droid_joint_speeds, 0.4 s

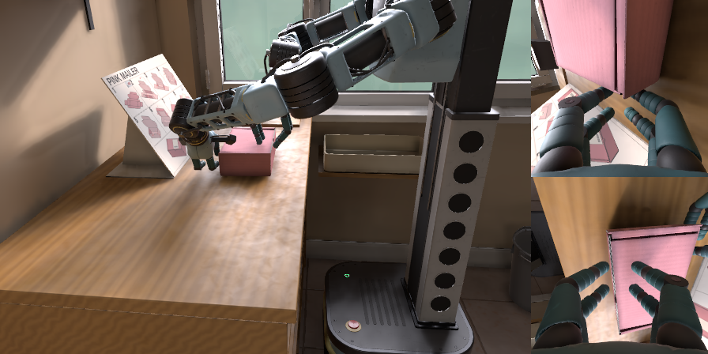R joints 69 9 -89 101 58 -92 93, 389 53 823, 19 -1 -98, 98 -4 19, 28, tips 19 -21 131, 19 24 131, -19 22 131, -19 -23 131. L joints 63 35 -82 65 120 -56 -80, 549 86 781, 0 -71 -70, 0 70 -71, 14, tips 19 15 131, 19 -15 131, -19 -15 131, -19 15 131. Torso joints 653. Base. Camera 284 1083 1181, 10 -90 -41, -99 -10 -3

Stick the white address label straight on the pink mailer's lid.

[0.14, 0.79, -0.20, 0.78, -0.47, 0.05, 0.15, 0.82, 0.000, 0.006, -0.002, 0.000, -0.010, -0.003, 0.000, -0.010, -0.002, 0.000, 0.008, -0.003, 0.00, 0.00, 0.00, 0.00, 0.00, 0.00, -0.01, 0.88, 0.000, 0.000, 0.000, 0.000, 0.000, 0.000, 0.000, 0.000, 0.000, 0.000, 0.000, 0.000, 0.001, 0.000, 0.000, 0.000]
